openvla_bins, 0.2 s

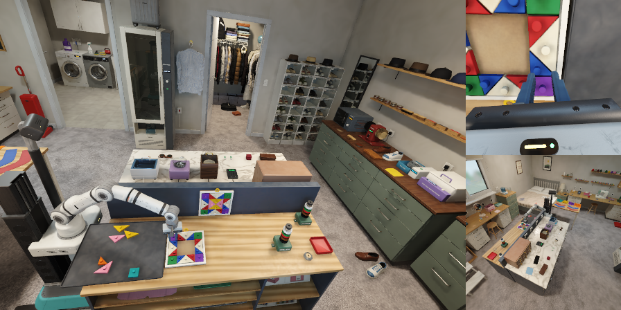R -376 523 1339, -12 85 51, -95 4 -30, 26. Base. Camera 1255, 13 -84 -53

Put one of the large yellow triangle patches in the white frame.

97 115 124 134 120 127 61 128 128 128
